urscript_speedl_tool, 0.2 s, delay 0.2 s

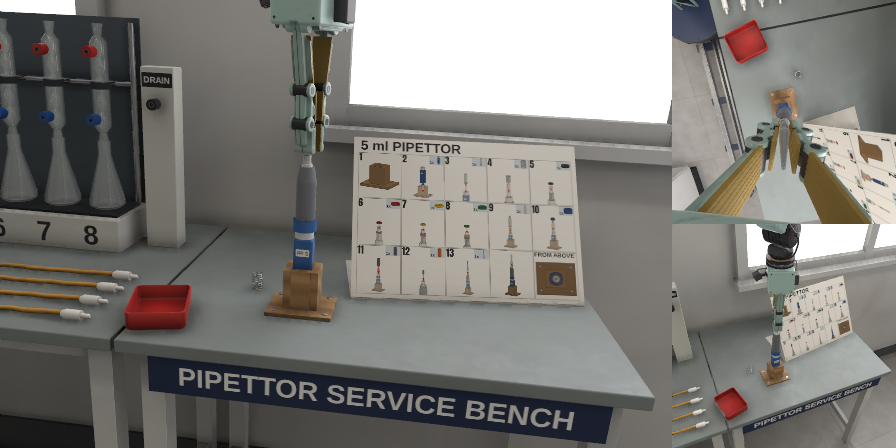R -35 140 928, 0 100 0, 43 0 90, 15. Base. Camera 430, 1 29 96, 100 -5 0

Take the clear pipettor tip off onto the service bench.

speedl(in_tool([-0.008, -0.023, -0.095, -0.01, 0.00, 0.09]), a=5)
rq_move(242)
set_base([0.000, 0.000, 0.00])
